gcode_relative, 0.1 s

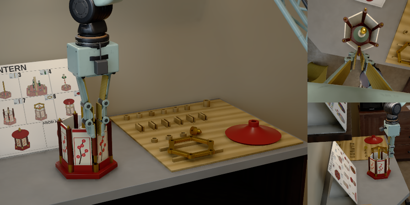R 697 418 158, 1 0 -100, 7 -100 0, 14. Camera -580 852 675, 86 -41 -31, -44 -90 0

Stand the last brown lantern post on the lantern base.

G91 G1 X0.0 Y0.0 Z-2.4 A0.0 B0.0 C0.0 S0.1
